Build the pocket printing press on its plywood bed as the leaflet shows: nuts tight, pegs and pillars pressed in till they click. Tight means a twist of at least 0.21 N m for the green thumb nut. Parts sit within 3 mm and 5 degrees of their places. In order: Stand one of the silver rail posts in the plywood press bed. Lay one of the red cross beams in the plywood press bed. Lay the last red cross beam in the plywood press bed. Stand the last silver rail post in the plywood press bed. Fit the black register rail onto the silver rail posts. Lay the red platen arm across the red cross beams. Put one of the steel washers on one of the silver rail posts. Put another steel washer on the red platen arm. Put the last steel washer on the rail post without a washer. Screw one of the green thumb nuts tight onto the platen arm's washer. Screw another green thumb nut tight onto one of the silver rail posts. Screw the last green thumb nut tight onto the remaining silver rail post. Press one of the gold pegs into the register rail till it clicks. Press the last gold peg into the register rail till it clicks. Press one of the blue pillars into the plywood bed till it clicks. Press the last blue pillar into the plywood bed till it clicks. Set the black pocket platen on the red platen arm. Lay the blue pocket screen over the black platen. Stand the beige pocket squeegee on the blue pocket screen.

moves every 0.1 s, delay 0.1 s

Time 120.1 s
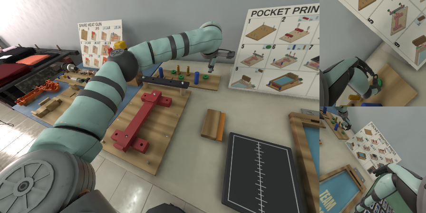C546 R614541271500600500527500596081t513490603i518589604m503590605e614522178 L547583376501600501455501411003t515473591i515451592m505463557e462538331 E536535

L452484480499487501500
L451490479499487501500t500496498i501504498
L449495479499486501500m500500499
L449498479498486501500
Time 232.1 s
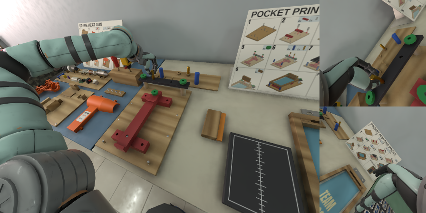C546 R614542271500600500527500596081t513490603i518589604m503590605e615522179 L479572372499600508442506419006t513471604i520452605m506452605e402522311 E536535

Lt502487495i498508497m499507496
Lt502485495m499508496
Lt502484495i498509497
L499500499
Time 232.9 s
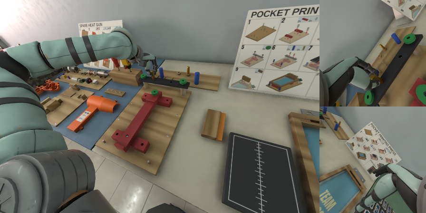C546 R614542271500600500527500596081t513490603i518589604m503590605e615522179 L480573372500600509442508419005t513470604i520452605m505453605e402522311 E536535

L498509500
L499510500
L499508501
L499507500t502483493i499507497
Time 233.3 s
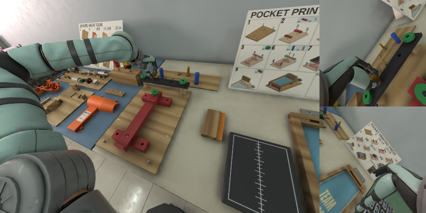C546 R614542271500600500527500596081t513490603i518589604m503590605e615522179 L480574372501600510442508419005t513470604i520452605m505453604e402522312 E536535

L499507500
hold
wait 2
Lt501492498i499504499m500504499
Lt500500501i500501500m500501500
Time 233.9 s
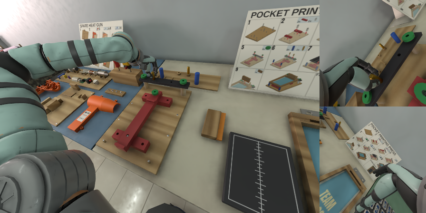C546 R615542271500600500527500596081t513490603i518589604m503590605e615522180 L480575372500600510442508419004t513470604i520452605m505453604e402522312 E536535

Lt500501500i500499500m500499500
Lt500501500i500498500m500498500
Lt500501499i500497500m500497500
Lt500501499i500497500m500496500
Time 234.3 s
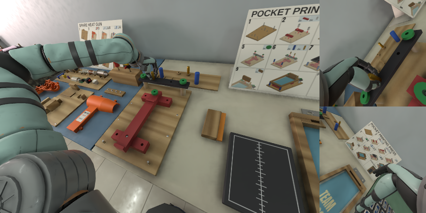C546 R614542271500600500527500596081t513490603i518589604m503590605e615522179 L479576371500600509442508419009t512473604i520450605m505452605e402522311 E536535

Lt501507499i500493500m500491500
L500499499t501507500i500493500
Lt500505501m500494501
hold
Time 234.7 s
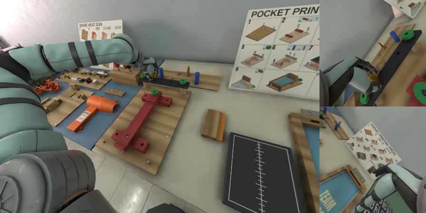C546 R614541271500600500527500596081t513490603i518589604m503590605e615522179 L479576371500600509442508419023t513479604i520443605m505443605e402522311 E536535

L499496499
L499491499
L500487499
L500487499
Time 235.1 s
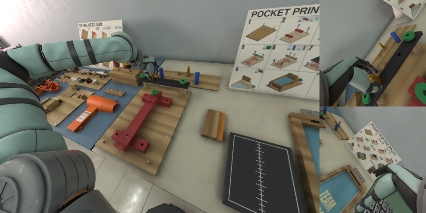C546 R614541271500600500527500596081t513490603i518589604m503590605e615522179 L479575371500600509442508419026t512480605i520442605m505442605e402522311 E536535

L500491499
L499495499
hold
hold
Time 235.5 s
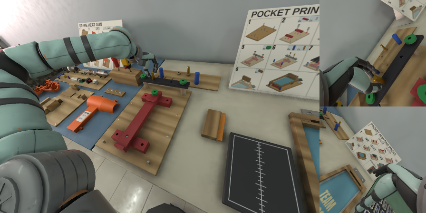C546 R614542271500600500527500596081t513490603i518589604m503590605e615522179 L479571372500600509442508419026t512480605i520442605m505442605e402522310 E536535

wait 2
L500497499
L500487499
L502478500t500499500i500501500m501500500
L513477506e517487508
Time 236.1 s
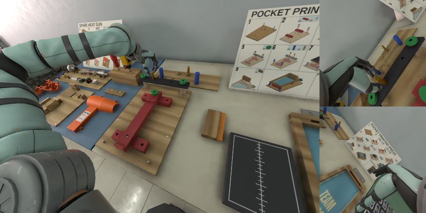C546 R614542271500600500527500596081t513490603i518589604m503590605e615522179 L479569372500600509442508419025t512480605i520442605m505442605e402522310 E536535

L527482514499500500500e531482516
L537491520498500500500
L542501522497500500500
L543507523498500500500
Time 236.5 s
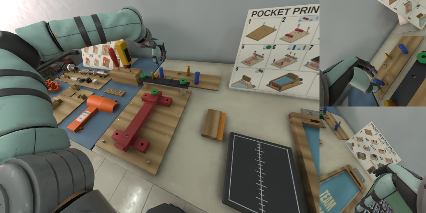C546 R614541271500600500527500596081t513490603i518589604m503590605e615522179 L492563379500600506442505419024t512479605i520443605m506442605e413515316 E536535

L542511523498500500500
L542512522498500500500
L542514522499500499500
L540517521499500499500
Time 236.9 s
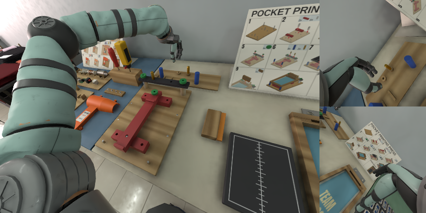C546 R614541271500600500527500596081t513490603i518589604m503590605e615522178 L511567389499600502442501419024t512479605i520443605m506442605e435515324 E536535

L535521519499500500500
L522523512
L510522505500500499500e519513503
L502515501e509508501
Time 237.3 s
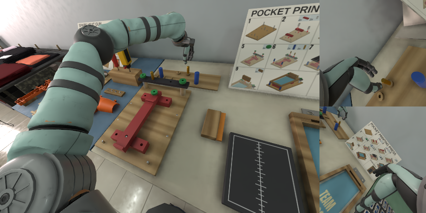C546 R614541271500600500527500596081t513490603i518589604m503590605e614522178 L523575395499600499442499419024t512479605i520443605m506442605e453523328 E536535

L499506499
L498502499
hold
hold
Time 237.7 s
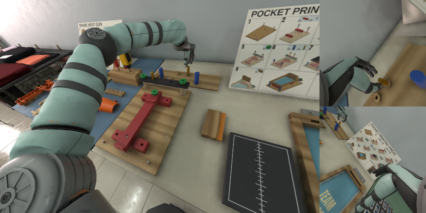C546 R614541271500600500527500596081t513490603i518589604m503590605e615522178 L524580396500600499442499419024t512479605i520443605m506442605e455524329 E536535

hold
hold
L499506499
L500513499
L500515499
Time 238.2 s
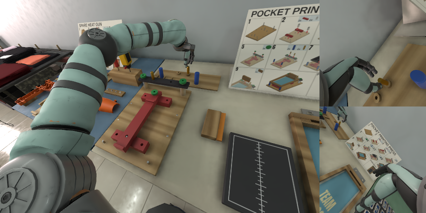C546 R614541271500600500527500596081t513490603i518589604m503590605e615522178 L524582396500600500442499419024t512479605i520443605m506442605e455525329 E536535

L500513498
L499507498
hold
hold
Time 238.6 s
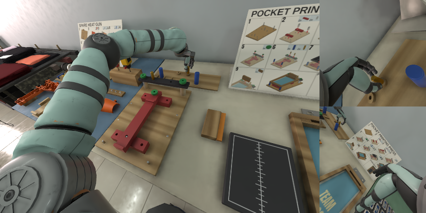C546 R614541271500600500527500596081t513490603i518589604m503590605e614522178 L524587396500600499442499419024t512479605i520443605m506442605e455527330 E536535

Lt500497500i500502500m500503500
Lt500494500i500504500m500505500
Li500504500m500505500
Lt500495500i500505500m500506500
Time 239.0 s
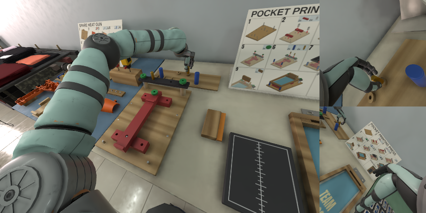C546 R614541271500600500527500596081t513490603i518589604m503590605e615522178 L524587396500600499442499419017t513476605i520445605m506445605e455528330 E536535

Lt500495500i500505500m500506500
Lt500495500i500505500m500506500
Lt500498500i500505500m500506500
Lt500500499i499505500m500500499
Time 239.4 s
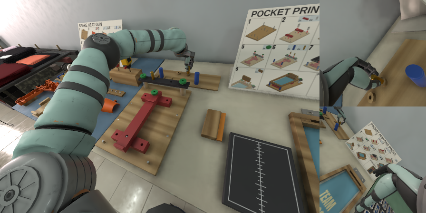C546 R614541271500600500527500596081t513490603i518589604m503590605e615522178 L524587396500600499442499419008t513472605i521451605m506451606e455528330 E536535

Lt501493498i499501499m499503498
Lt501485495i499503498m499505497
L499497499t502483495i499504498m499507497
L499491499t501486495i499506498
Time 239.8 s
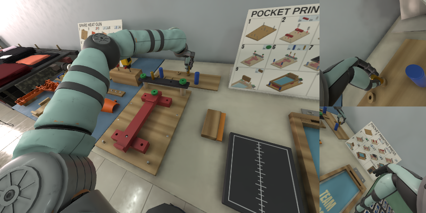C546 R614541271500600500527500596081t513490603i518589604m503590605e614522178 L524587396500600499442499419006t513470604i520451605m505452605e455528330 E536535

L499485499
L499483498t501488496
L499484498t501487496i498508497
L499488499t501488496i498507497
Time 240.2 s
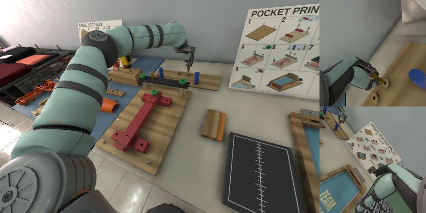C546 R614541271500600500527500596081t513490603i518589604m503590605e615522178 L524582396500600500442499419005t513470604i521451605m505452605e455526329 E536535

L499493499
hold
hold
L499498499
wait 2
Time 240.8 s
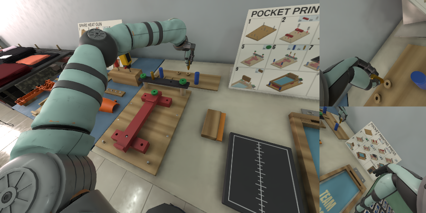C546 R614541271500600500527500596081t513490603i518589604m503590605e615522178 L524580396500600499442499419005t513470604i520451605m505453605e455525329 E536535

L497489495
L493480491501500500500
L486478481501500499500
L478480470501500499500t500487496i498508498e468477491
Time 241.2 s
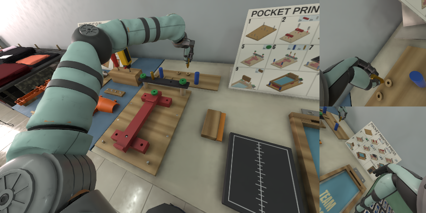C546 R614541271500600500527500596081t513490603i518589604m503590605e614522178 L522575393500600500442500419005t513470604i520451605m505453605e452522328 E536535

L474482465502500499500t500485495i498508497m500507497
L474483463t501484494i498509497
L473486463501500500500t501483493i498510496m500508496
L473489463501500500500
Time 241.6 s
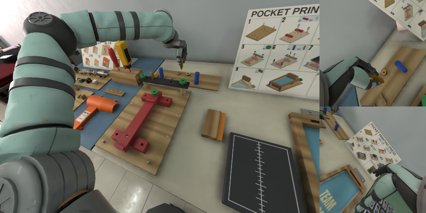C546 R614541271500600500527500596081t513490603i518589604m503590605e615522178 L512568379502600504442504419005t512469604i520451605m505452605e435513324 E536535

L473492462501500499500
L475497464
L481504473500500500500
L488509484
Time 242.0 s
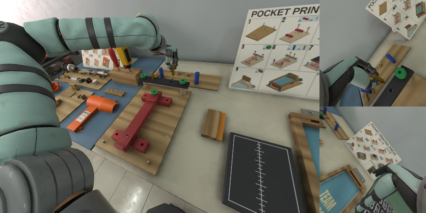C546 R614541271500600500527500596081t513490603i518589604m503590605e615522179 L501566364504600506442507419005t512469604i520451605m506452605e418513317 E536535

L495508493
L499505497
hold
L499499499
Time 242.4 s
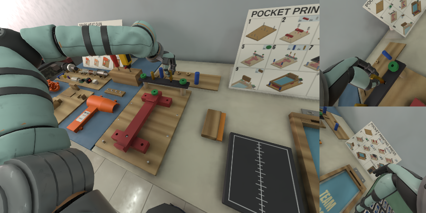C546 R614541271500600500527500596081t513490603i518589604m503590605e615522179 L499570361503600506442507419005t512469604i520451605m506452605e414515316 E536535

hold
hold
hold
hold
L499500499502500500500
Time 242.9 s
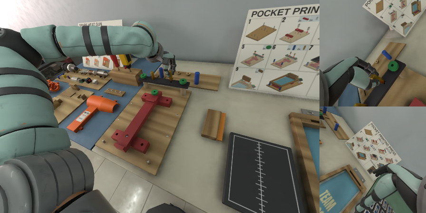C546 R614541271500600500527500596081t513490603i518589604m503590605e615522178 L499570361503600506442506419005t512469604i520451605m506452605e414515316 E536535

L500502499503500500500
L500502499502500501500
L499502499
L499502499501500500500
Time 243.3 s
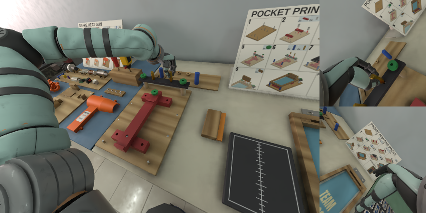C546 R614541271500600500527500596081t513490603i518589604m503590605e615522179 L499571361502600509442508419005t512469604i520451605m506452605e414515316 E536535

L499501499
L499501499
hold
hold
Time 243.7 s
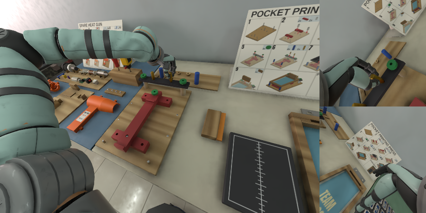C546 R614541271500600500527500596081t513490603i518589604m503590605e615522179 L499572362502600509442509419005t512469604i520451605m506452605e414515317 E536535

L499502499
L499504499t503483494
L499506499e505499502
L499507500e505498502
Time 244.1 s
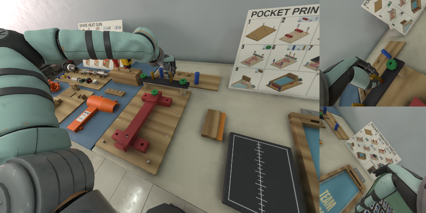C546 R614541271500600500527500596081t513490603i518589604m503590605e615522179 L499573362502600510442509419005t512469604i520452605m506452605e414515317 E536535

L499508500
L499509500
L499508500
L499507499
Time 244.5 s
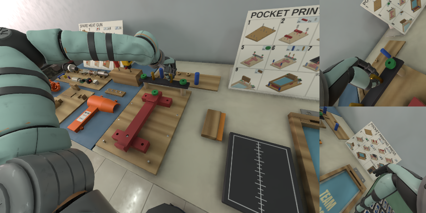C546 R614542271500600500527500596081t513490603i518589604m503590605e615522179 L500574362503599510442510419005t512469604i520452605m506452605e415515318 E536535

L499507499
Lt503483493i498508497m499509496
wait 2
Lt501491497i499504498m500505498
Lt500501500i500501500m501500500
Li500499500m500499500
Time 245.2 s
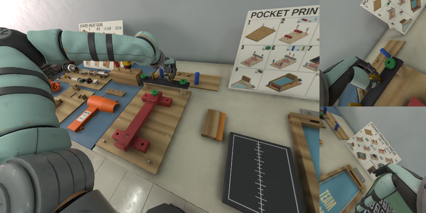C546 R614542271500600500527500596081t513490603i518589604m503590605e615522180 L500575362503599510442510419005t511469604i520451605m505452605e415515318 E536535

Lt501502500i500499500m500498500
Lt501502500i500498500m500497500
Lt501502500i500497500m500497500
Lt501509500i500492500m500492500
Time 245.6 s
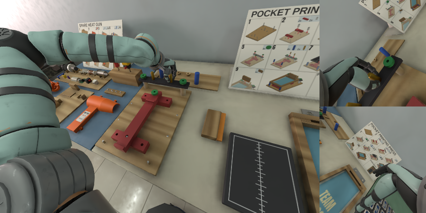C546 R614542271500600500527500596081t513490603i518589604m503590605e615522179 L499576361502600509442509419010t512472604i521448605m505449605e415515317 E536535

Lt501508500
hold
Lt500502500m500498500
L500496499i499500500
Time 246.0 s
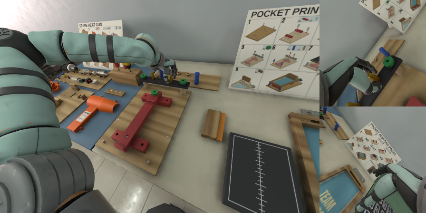C546 R614542271500600500527500596081t513490603i518589604m503590605e615522179 L499576361502600509442509419025t513480604i521441605m505442605e415515317 E536535

L499491499
L499488499
L500488499
L500490500
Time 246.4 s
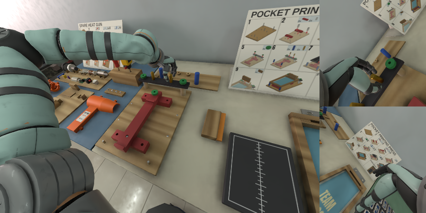C546 R614542271500600500527500596081t513490603i518589604m503590605e615522179 L499574361502600509442509419026t513480604i520441605m505442605e415515317 E536535

hold
hold
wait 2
L499497499
L499488499
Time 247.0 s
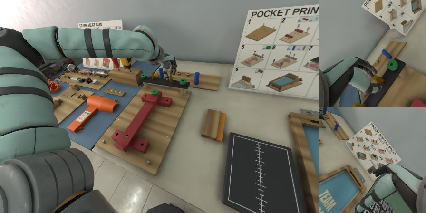C546 R614542271500600500527500596081t513490603i518589604m503590605e615522179 L499571362502600509442509419026t513480604i520441605m505442605e414515316 E536535

L500478499500501500500t500502500i500497500m500497500
L506476502500505500500
L512481505499510501500
L517489507499514502500
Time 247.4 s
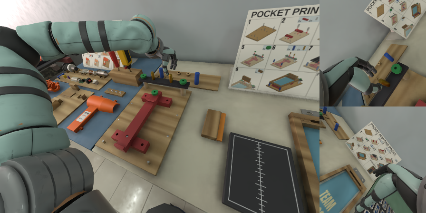C546 R614542271500600500527500596081t513490603i518589604m503590605e615522179 L501564362503600509439509421029t512481604i520439605m505440605e415513316 E536535

L520496508499516501500
L521499509498516501500
L521499509498516501500
L521501508499517500500
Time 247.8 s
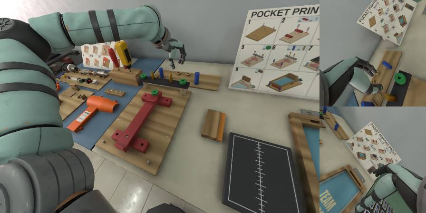C546 R614542271500600500527500596081t513490603i518589604m503590605e615522179 L509562366501600506423505437030t512482604i520439605m505439605e422512319 E536535

L520503508499517500500e525505511
L520505509499517501500
L521507509499516501500
L521509508499516500500
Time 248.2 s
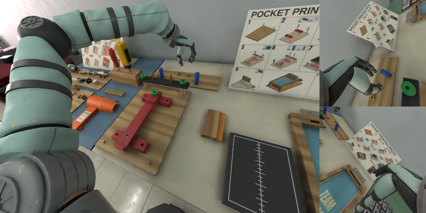C546 R614542271500600500527500596081t513490603i518589604m503590605e615522178 L518564370501600503409502458030t512482604i520439605m505439605e433515324 E536535

L520510508499517500500
L519513508499516500500
L518516507499515500500
L512519504500510501500e524525508
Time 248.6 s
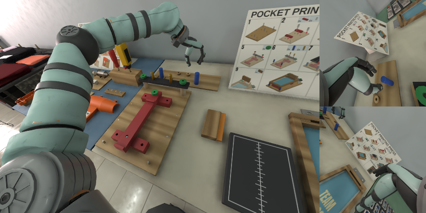C546 R614542271500600500527500596081t513490603i518589604m503590605e615522178 L528569374501600500402501482030t512482604i520439605m505439605e445522329 E536535

L505521502501504500500e512523507
L500514500e503515504
L499505499e502509502
L499501499500500500500
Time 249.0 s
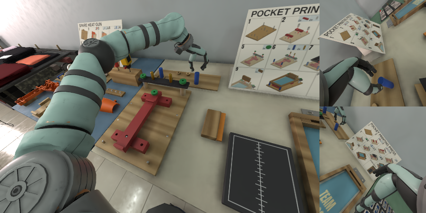C546 R614541271500600500527500596081t513490603i518589604m503590605e614522178 L531577375500600500400500492030t512482604i520439605m505439605e450530331 E536535

hold
hold
hold
hold
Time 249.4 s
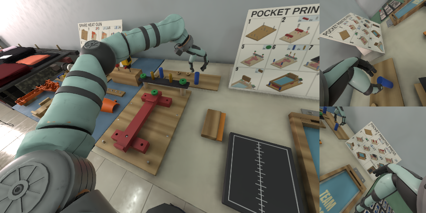C546 R614541271500600500527500596081t513490603i518589604m503590605e614522178 L531578375500600500400500492030t512482604i520439605m505439605e450531331 E536535

L499505498
L499512497
L499515498
L499513499
